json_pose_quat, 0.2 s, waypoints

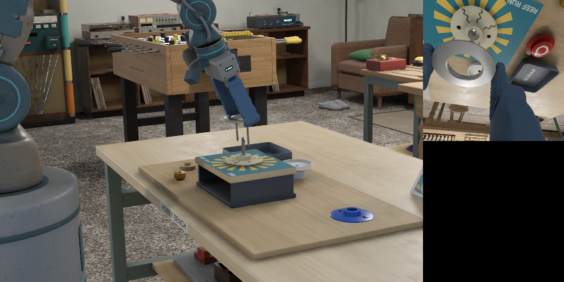R 530 25 180, 37 12 -92, -6 99 10, 72. Camera -70 -1352 460, 36 91 -22, 93 -37 -4
{"arm": {"position": [0.530, 0.025, 0.180], "rotation": [0.187, -0.019, 0.981, 0.055], "gripper": 0.072}}

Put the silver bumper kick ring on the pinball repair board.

{"arm": {"position": [0.528, 0.014, 0.209], "rotation": [0.164, -0.009, 0.985, 0.053], "gripper": 0.063}}
